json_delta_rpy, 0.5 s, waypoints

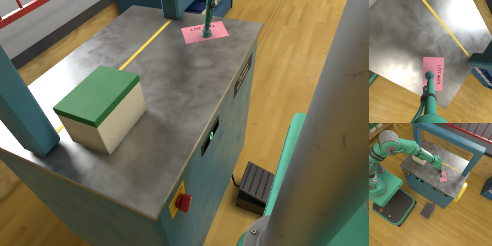R 486 487 840, 25 22 -94, 61 72 33, 0. Camera -189 199 1247, 59 35 -73, 43 -90 -8

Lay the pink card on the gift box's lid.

{"arm": {"position": {"x": -168.5, "y": 50.4, "z": 74.2}, "rotation": {"roll": -0.9, "pitch": 0.0, "yaw": 28.2}}}
